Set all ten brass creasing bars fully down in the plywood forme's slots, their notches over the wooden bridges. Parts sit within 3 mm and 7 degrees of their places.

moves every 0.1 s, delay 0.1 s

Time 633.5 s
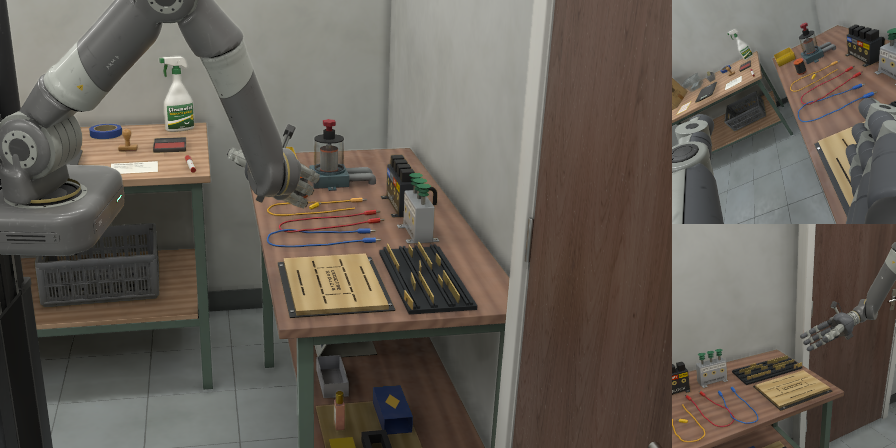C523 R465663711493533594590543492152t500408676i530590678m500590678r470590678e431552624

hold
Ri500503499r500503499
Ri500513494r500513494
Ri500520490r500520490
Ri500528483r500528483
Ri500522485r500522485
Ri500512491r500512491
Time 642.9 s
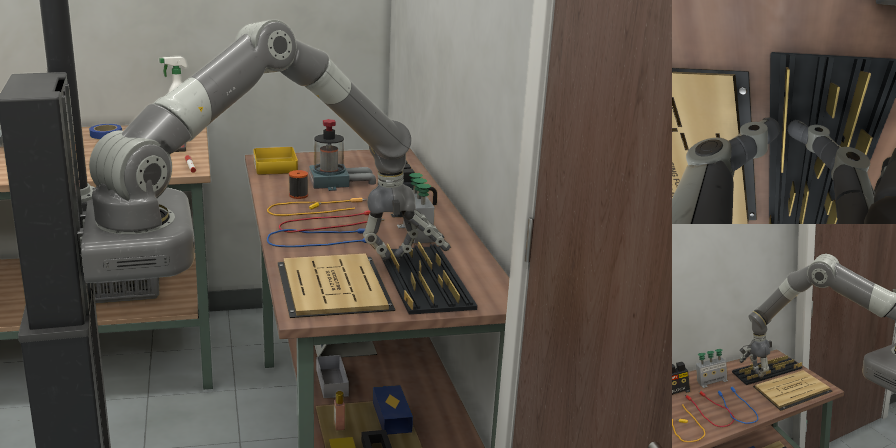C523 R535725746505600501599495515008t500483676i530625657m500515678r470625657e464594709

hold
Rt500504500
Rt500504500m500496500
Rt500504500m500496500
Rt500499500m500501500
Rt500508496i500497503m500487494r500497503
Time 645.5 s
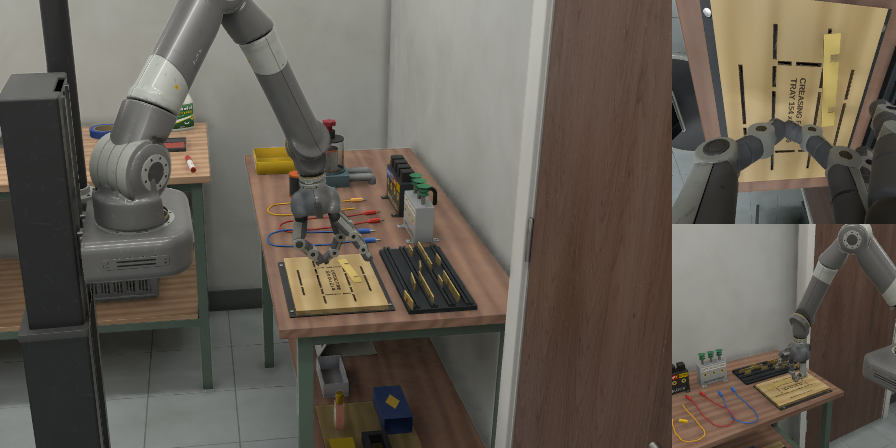C523 R491718718512599502598488515000t500491674i530600675m500507676r470600675e441563696

R499515499t500515492i500496502m500475486r500496502
R499508499t500509495i500493503m500484491r500493503
R500502500t500503498i500491504m500493496r500491504
Rt500498500i500495502m500502500r500495502
Rt500498500i500502498r500502498
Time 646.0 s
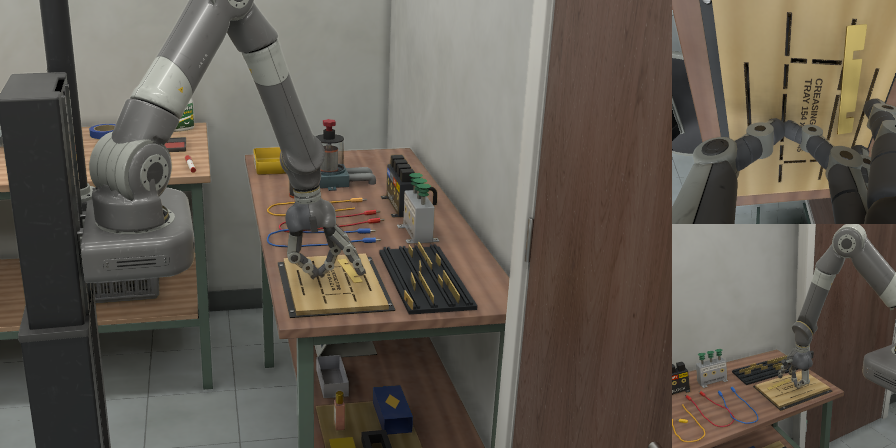C523 R490724718512599502598488515000t500489674i530594677m500507676r470594677e444566697

R500500500i500509495r500509495
R500498500t500499500i500511494m500501500r500511494
R501494500t500497501i500517491m500503501r500517491
R507491501500500501500t500494501i500516490m500506501r500516490
R515490501t500494501i500516489m500507501r500516489
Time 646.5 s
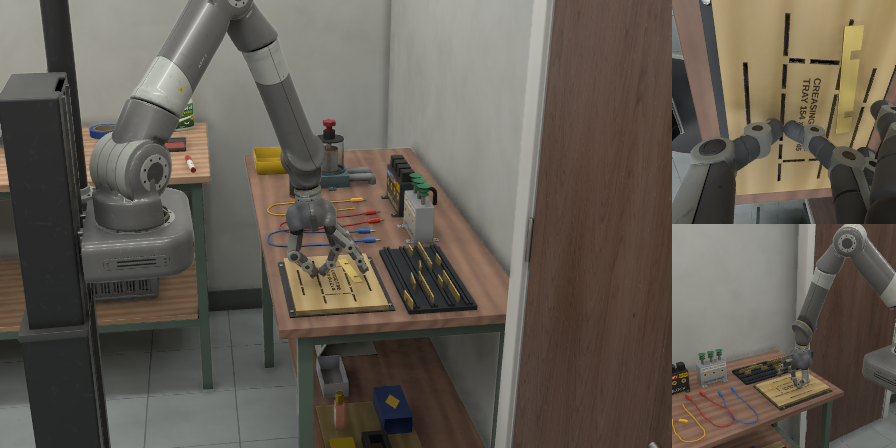C523 R490723718512599502598488515000t500487675i530603672m500510677r470603672e443565697

R526492502499501502500i500515488m500505501r500515488e506503500
R535495503t500498500i500511492m500502500r500511492e513509502
R540498504500500502500e519512501
R541500503t500501500i500503498e522514501
R537500502500500501500m500499500e521514500
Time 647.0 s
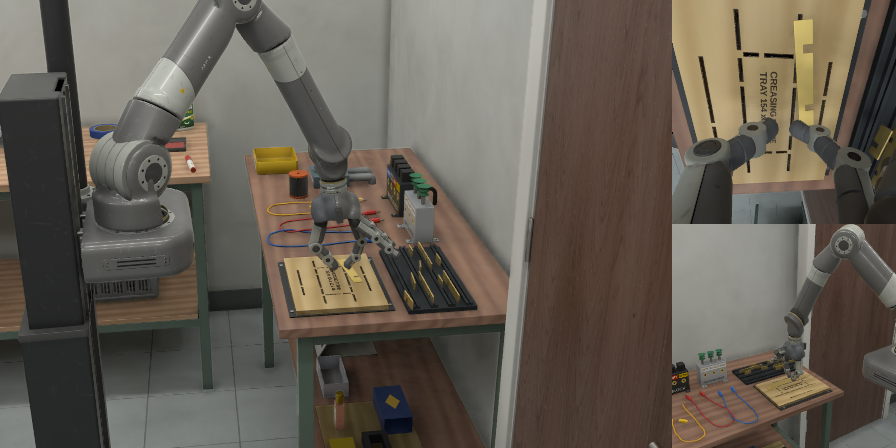C523 R506719719509600501599491514011t500481676i530624657m500516678r470624657e449568696

R531500502500500501500
R523501502500500501500
R515502501500500501500
R508502501500500501500
hold
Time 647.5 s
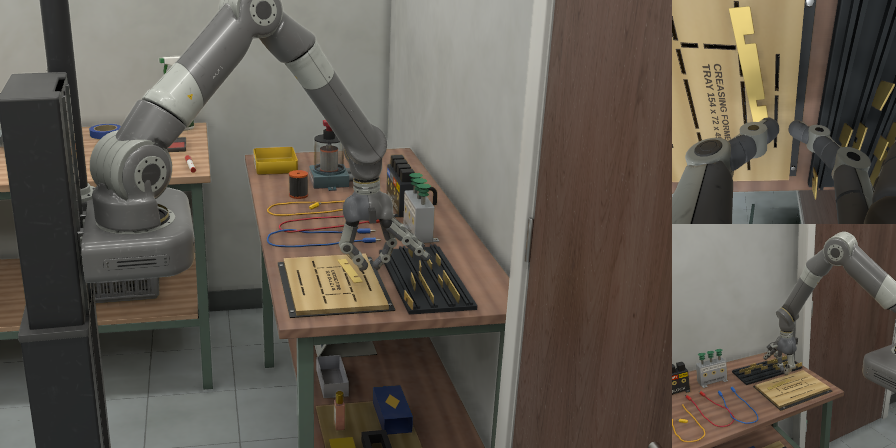C523 R521720720506600501599494514010t500482676i530625657m500515678r470624657e458575696

hold
hold
R500505500
R500511500
R500511500
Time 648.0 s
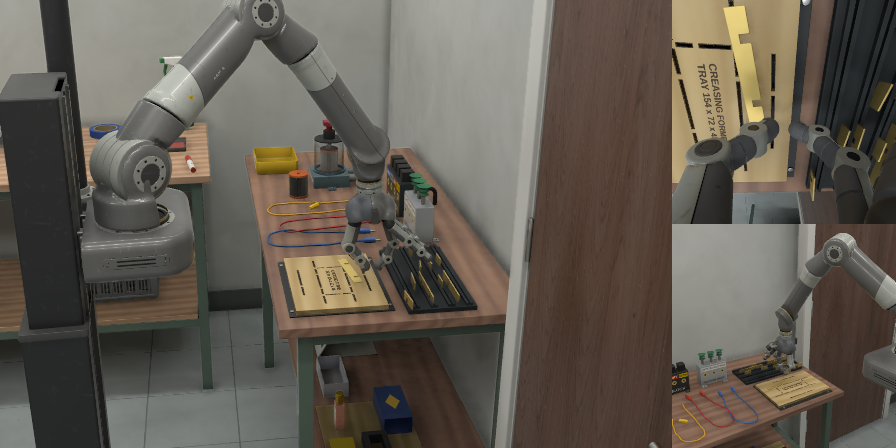C523 R522722720505600501599495514010t500482676i530625657m500515678r470624657e460577697

R500509500
R499506500
R498503499
R495501499
R493500499
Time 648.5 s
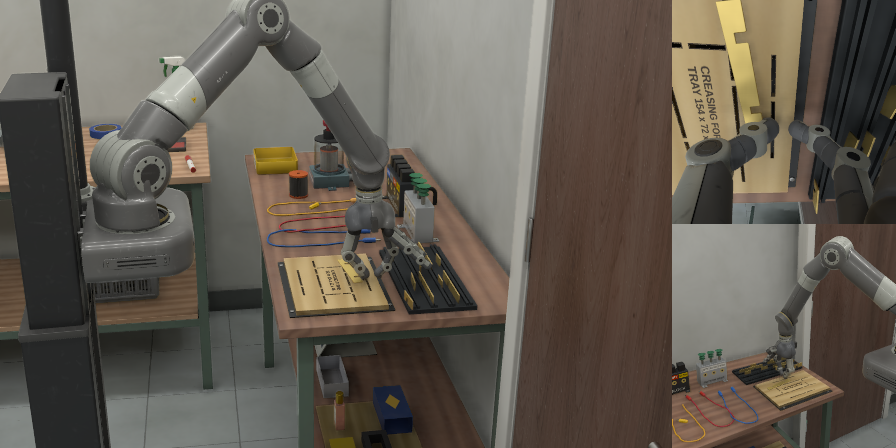C523 R521725720505600501599495514010t500482676i530625657m500515678r470624657e461578698

R493499499
R493500499
R492500499
R493500499
R496500499
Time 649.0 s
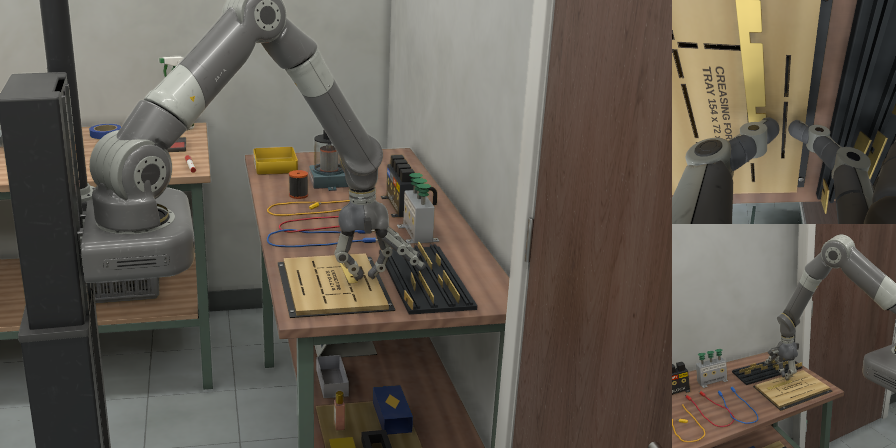C523 R517725720506600501599494514010t500482676i530625657m500515678r470624657e459577697

hold
hold
R500495500
R501490500
R504484498
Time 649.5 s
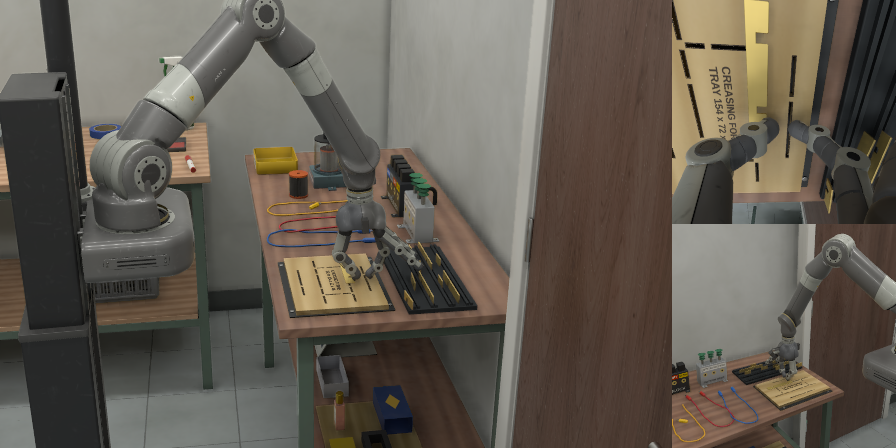C523 R516724720505600501599494514010t500482676i530625657m500515678r470624657e458575697

R509481495
R521482491
R532487486
R541495482
R545499480
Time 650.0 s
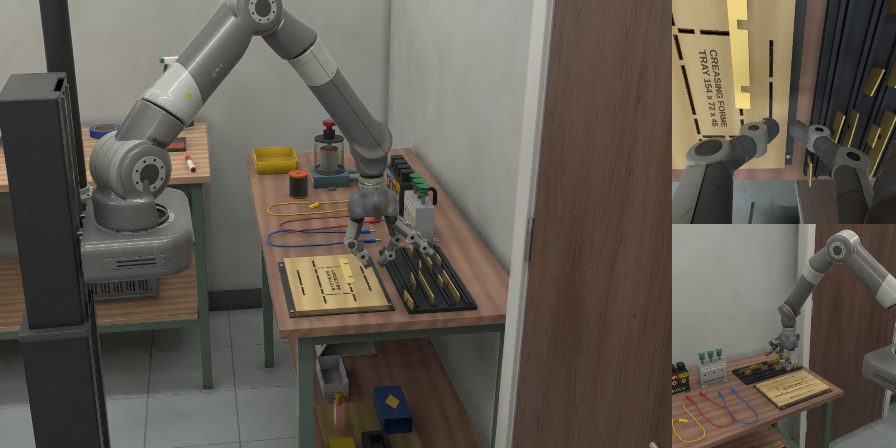C523 R525716716506600501599494514010t500482676i530625657m500515678r470624657e459573693

R543500480
R539501482
R531503486
R524504489
R516505494
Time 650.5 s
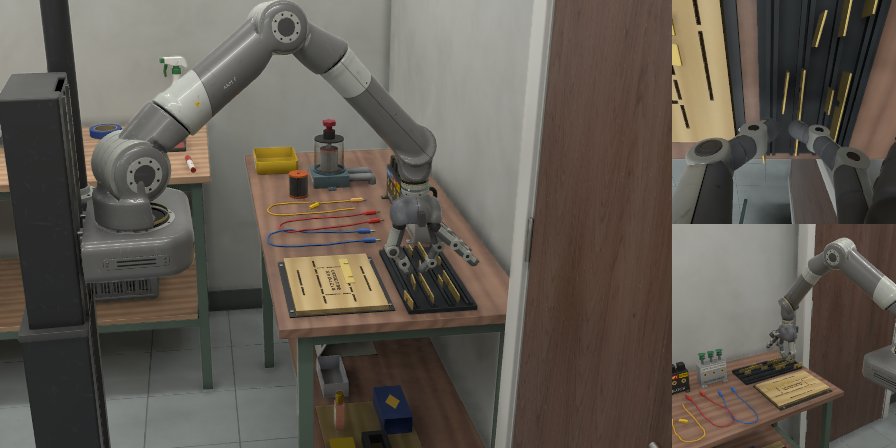C523 R547716705505600501599495514010t500482676i530625657m500515678r470624657e472581687

R508506497
R503504499
hold
hold
hold
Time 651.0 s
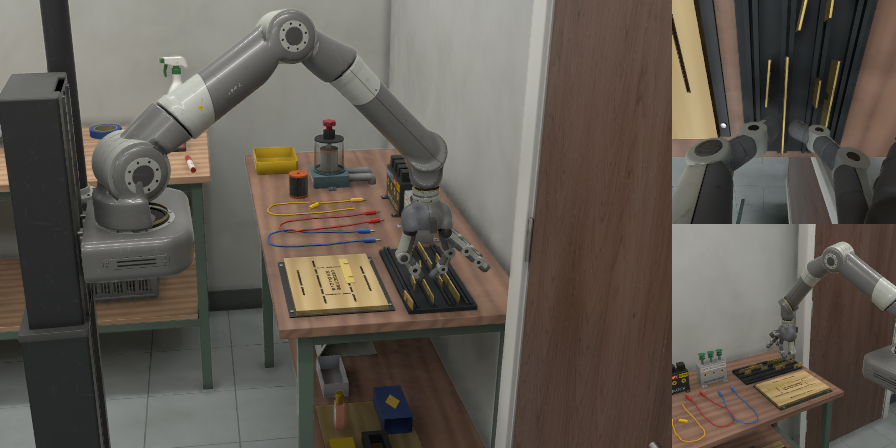C523 R551719703505600501599495514010t500482676i530625657m500515678r470624657e475585686

R500504500
R501509500
R501512500
R500512500
R499509500
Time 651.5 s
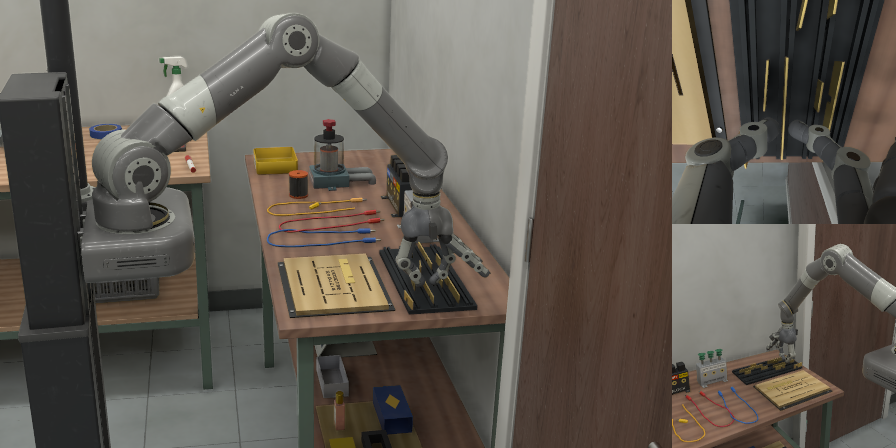C523 R552723703505600501599495514010t500482676i530625657m500515678r470624657e476587687

R500506500
R500503500
hold
hold
hold
Rt500504500m500496500
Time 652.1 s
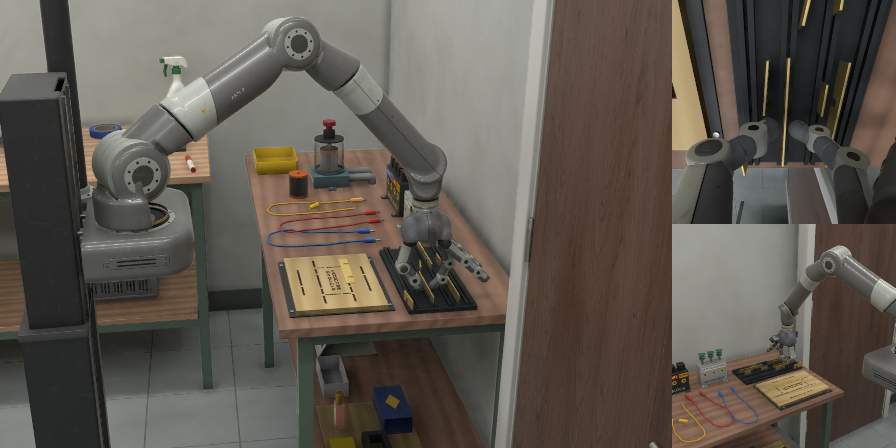C523 R552725703505600501599494514010t500482676i530625657m500515678r470624657e477588687

hold
Rt500504500m500495500
Rt500504500m500495500
Rt500504500m500495500
Rt500499500m500499500
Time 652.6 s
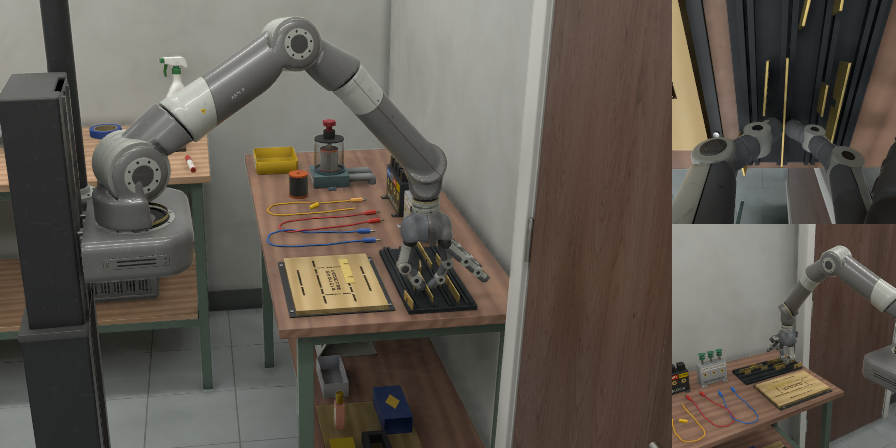C523 R552725703505600501599494514000t500487676i530625657m500510679r470624657e477588687

Rt500507497i500498502m500487494r500499501
Rt500516492i500494505m500474485r500495504
Rt500523488i500491508m500465479r500492507
Ri500492507r500492506
Ri500492506r500492506
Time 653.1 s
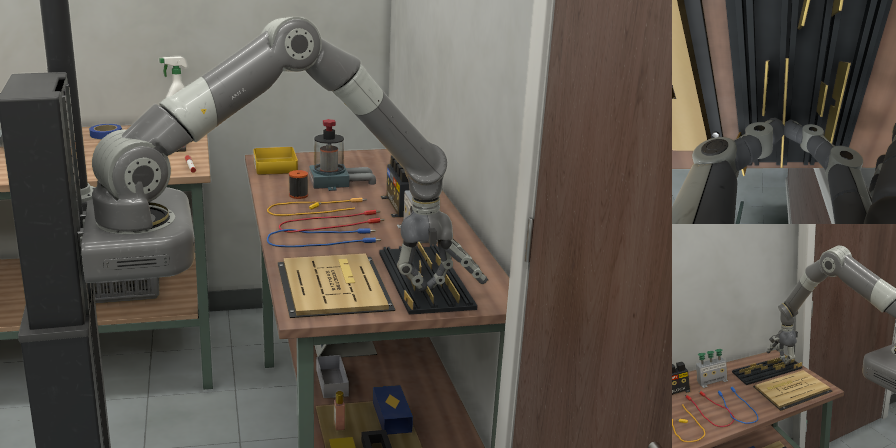C523 R552725703505600501599494514000t500489675i530618662m500508677r470619662e477588687

Ri500492506r500492506
R499499500i500494504r500492505
R499497500i500498501r500492505
R500496500t500521489r500493504
Rr500492504
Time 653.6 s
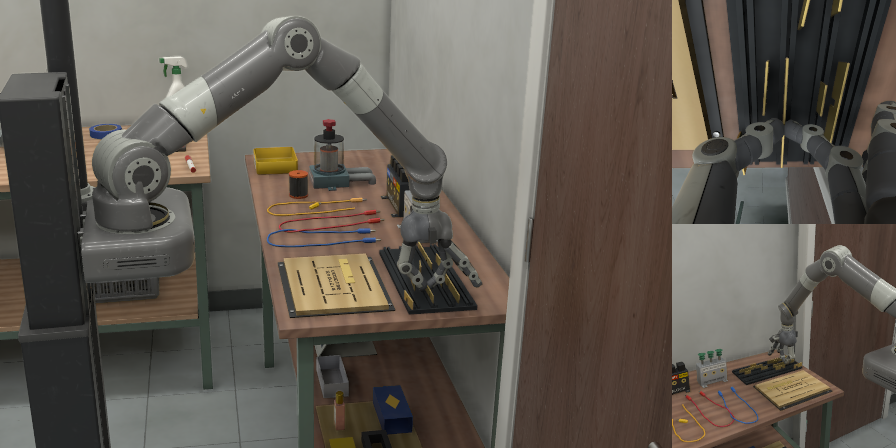C523 R552724703506600501599494514000t500489675i530605672m500508677r470607670e477588687

hold
Ri500504497r500493503
Rr500494503
R499498499
R499494499
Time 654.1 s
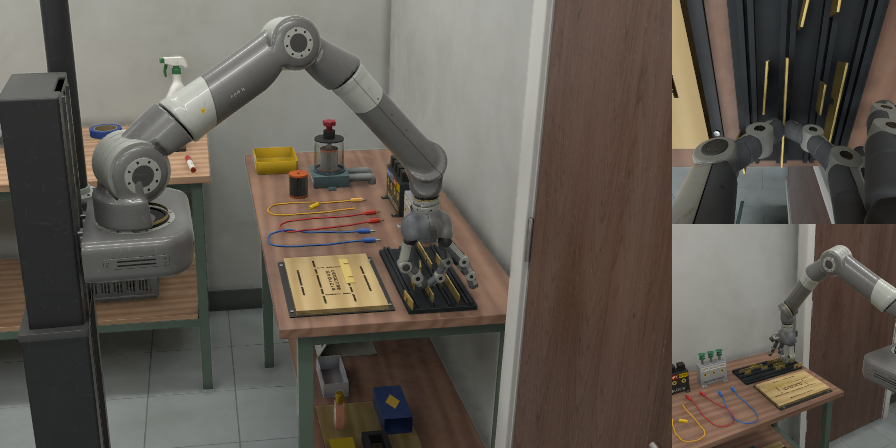C523 R552724703505600501599494514000t500489675i530602674m500508677r470597675e477588687

R500487500
R500480500
R493477501
R480479504500500499500
R466485507
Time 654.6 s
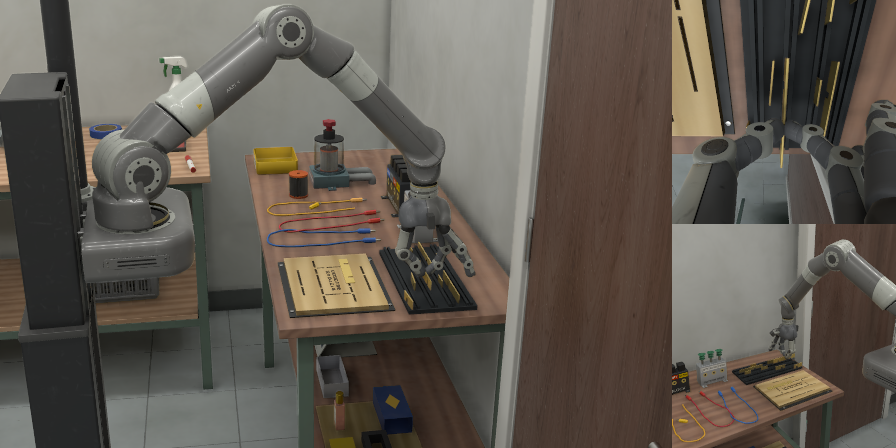C523 R549715704506600501599494514000t500489675i530601674m500508677r470595676e473582686

R455493508500500499500
R451498508500500499500
R449500509500500499500
R449500510500500499500e470482507
R449500509e470483507
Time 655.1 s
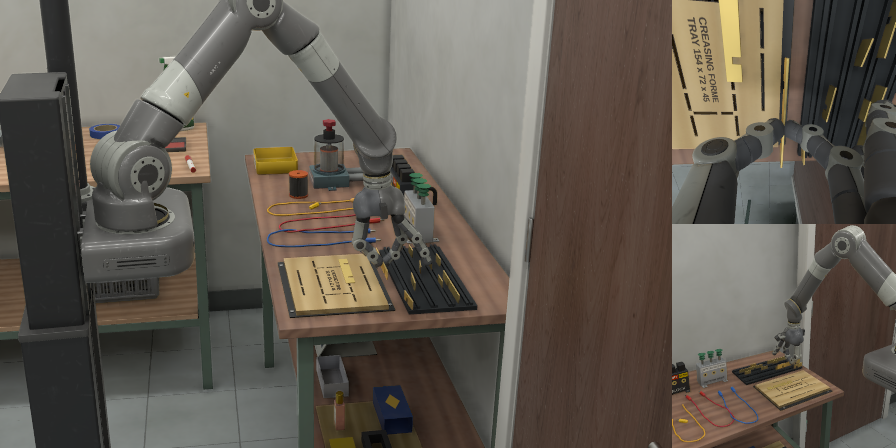C523 R521712709509600502599490514000t500489675i530601674m500508677r470595676e455567689

R449500509500500500500e471485505
R449500509501500499500
R453504509
R460510507500500499500
R472517505
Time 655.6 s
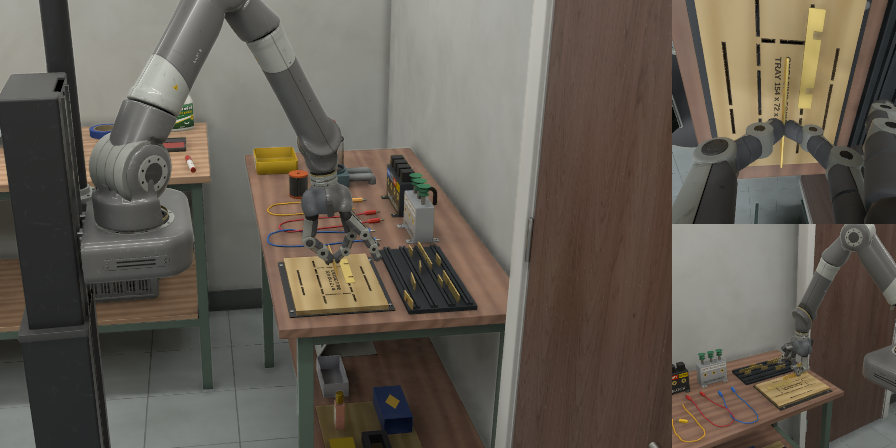C523 R497714714512599503598488514000t500489675i530601674m500508677r470595676e443561690

R485521503
R494520501
R499515500
R500508500
hold
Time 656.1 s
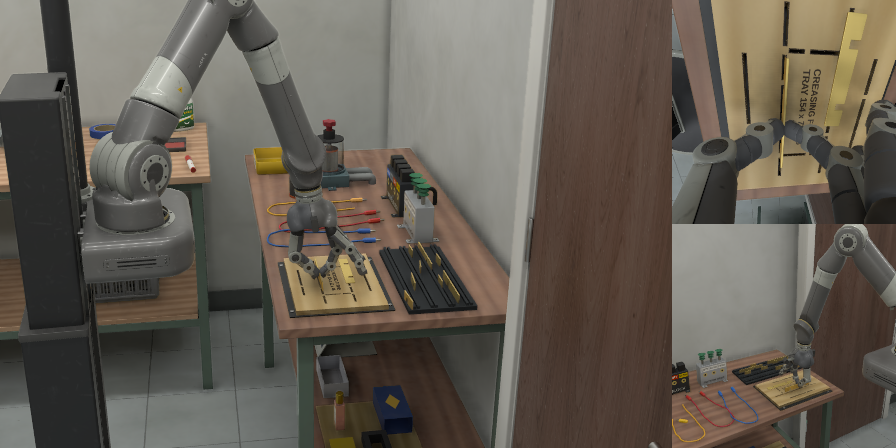C523 R491723715512599502598488514000t500489675i530601674m500508677r470595676e444565696

hold
hold
R500501500501500499500
R500503500
R500504500
R501504500
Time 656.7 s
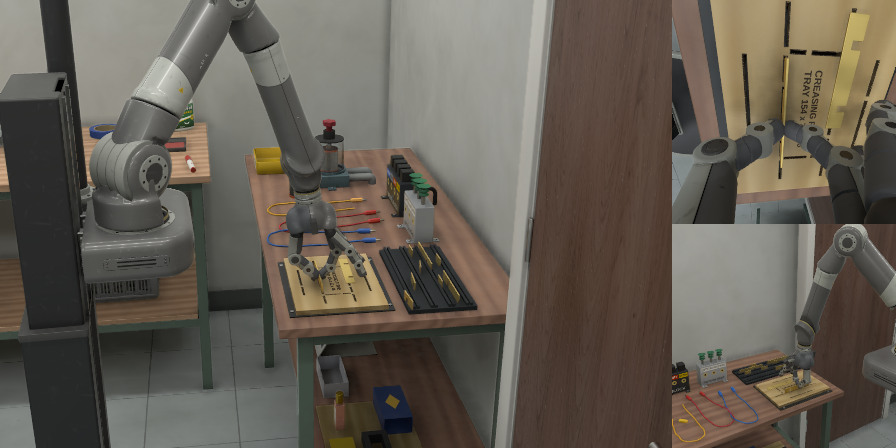C523 R491724716513599503598487514000t500489675i530601674m500508677r470595676e445566696

R501504500
R500504500500499500500
hold
hold
Rt500516492i500505497m500474486
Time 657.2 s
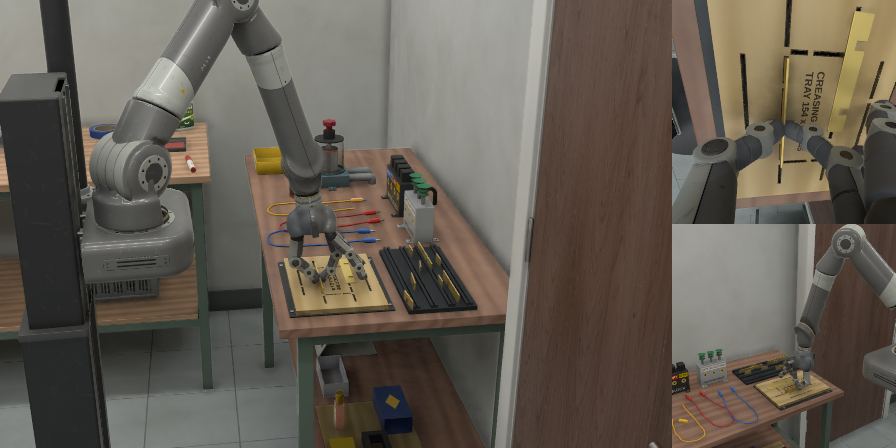C523 R491726716513599503598487515000t500489674i530601674m500508677r470595676e446567696

Rt500506498i500502499m500491496
R500499500t500499500i500501500m500501500
R500497500t500498500i500499500m500502500
R500495500t500497500m500502500
R499493502
R500492505498500505500t500498500i500505497m500502500r500505497
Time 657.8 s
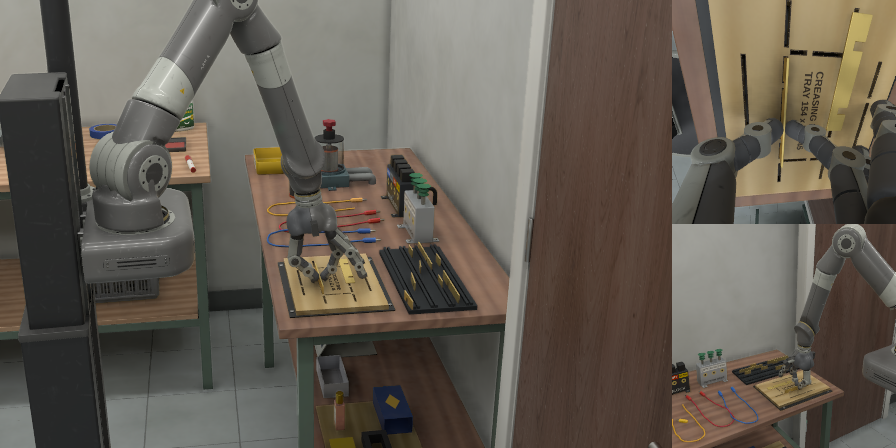C523 R491725716513599503598487515001t500487675i530601674m500511678r470595676e446566696

R501493507497501509500t500499500i500509495r500511494
R502497505t500499500i500514491m500502500r500519489
R501499501500500502500t500499501i500513491r500520488
Rt500498501i500508494m500501500r500517488
R500500500i500506495r500511492
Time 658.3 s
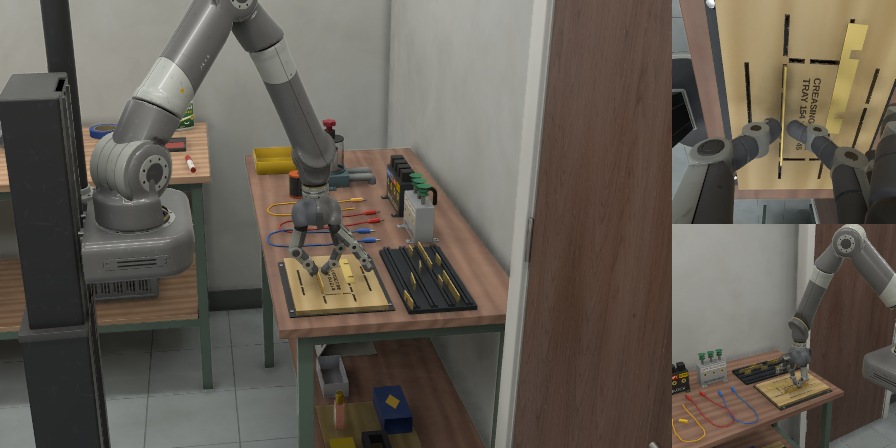C523 R491722718504600501599496514006t500485675i530616665m500514678r470616664e446566696

Rt500503500i500508493m500496500r500506495
Rt500505500
Rm500495500
Rt500505500m500495500
Rt500502499m500496499
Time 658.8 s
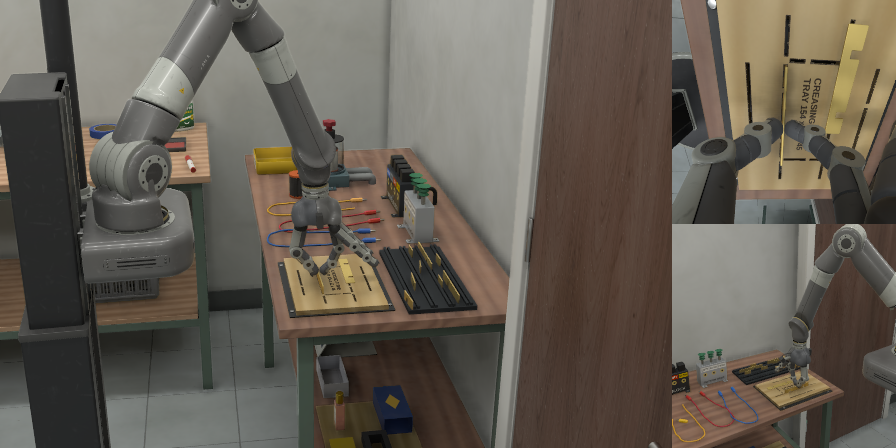C523 R491722718504600501599496515000t500488676i530622660m500510678r470624658e446566696

R500502500t500510496i500499500m500485493r500498501
R500504500t500513494i500494505m500480490r500492506
R499507499t500507498i500489509m500490496r500489509
R499509499t500501499i500491506m500498499r500491507
R498510499t500502499i500499501m500496498r500501500
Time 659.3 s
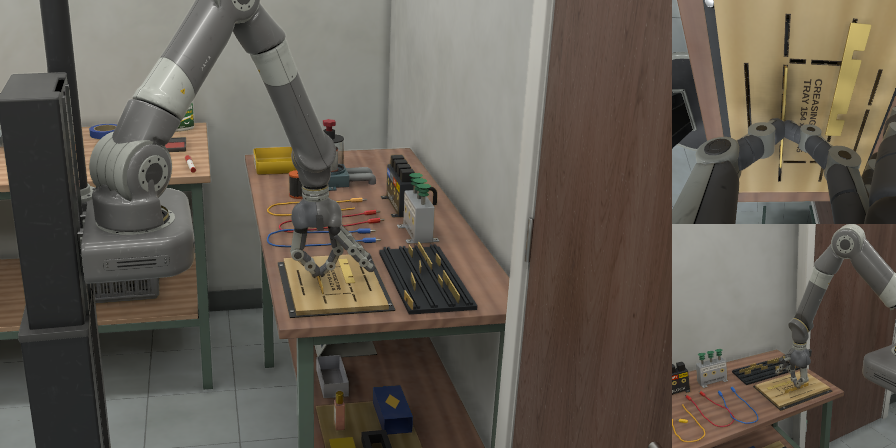C523 R491724718504600501599496515000t500491675i530615666m500506677r470613667e447567697

R499511499t500503499i500506496m500495498r500505496
R498512499i500510492r500507494
R498513499i500508494r500507495
R499514499r500507495
Ri500499500
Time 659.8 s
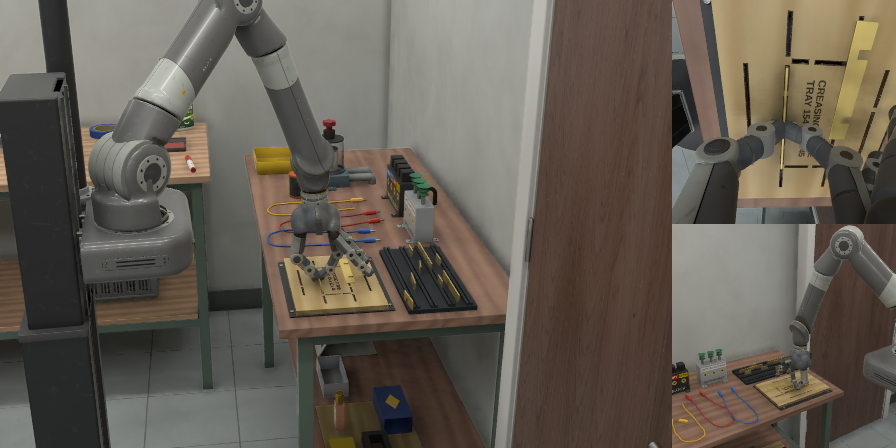C523 R490726718505600501599495515000t500491674i530616664m500507676r470613667e448568697

R499513499i500501499
hold
R499512499t500502500i500499500m500496500
R499504499t500501500i500498501m500498500
R499495499t500499500m500501500r500499501
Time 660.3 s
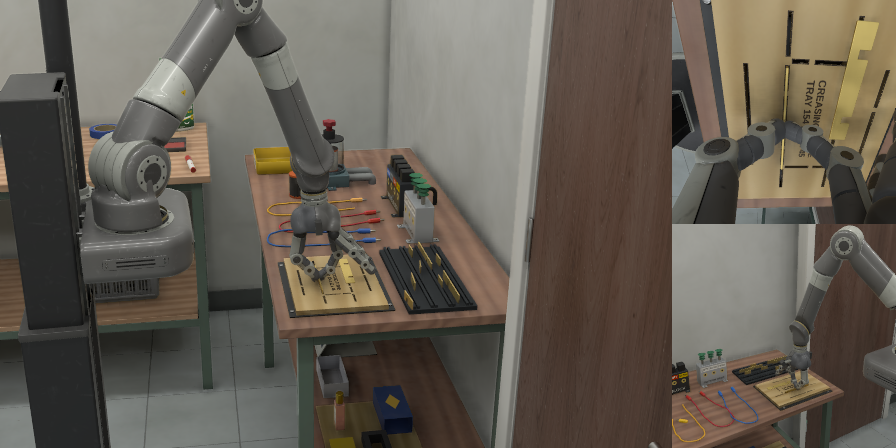C523 R490725718505600501599495515000t500491674i530616664m500507676r470619662e448568697

R500487499t500498500m500502500
R504480499t500495500i500501500m500503500
R515479499500501500500t500494501i500504497m500503501r500503498
R528483499i500506496m500504501r500505496
R539490498500501500500t500496501i500506495m500504501r500505495
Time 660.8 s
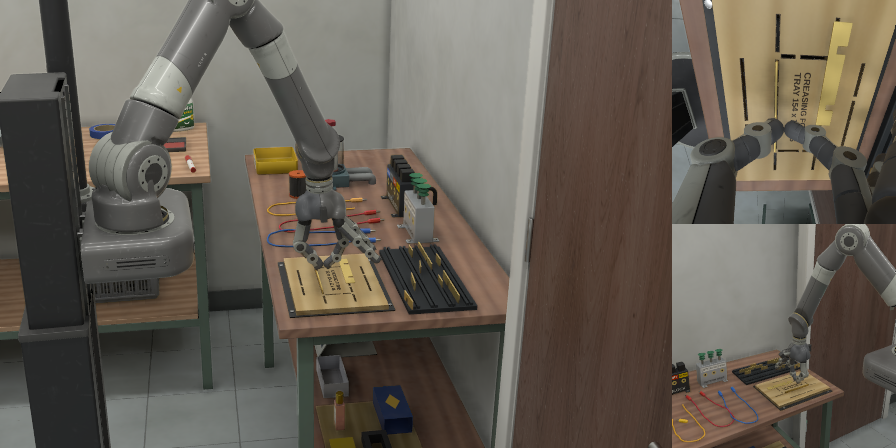C523 R495717718504600501599495514001t500486675i530618662m500511677r470619662e445564694

R546496496500502500500m500503501r500504496
R549499496500502500500i500503497r500503497
R550501497
R550501497500501499500t500499500m500501500
R548500497500502499500
